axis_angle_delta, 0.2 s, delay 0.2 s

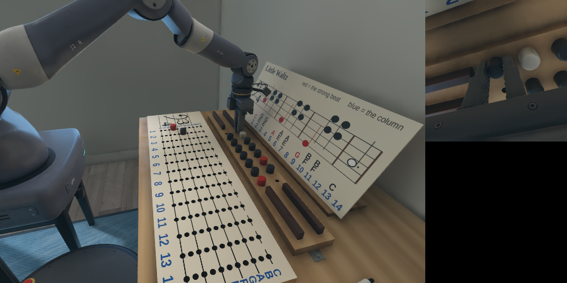R 659 185 19, 0 0 -100, -1 -100 0, 20. Base. Camera 359 -481 383, 25 83 -50, 96 -28 1

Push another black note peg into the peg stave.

position: -1.5 0.4 3.9; rotation: 0.31 -0.94 -0.15 0.1; gripper: 0.0
base: 0.0 0.0 0.0
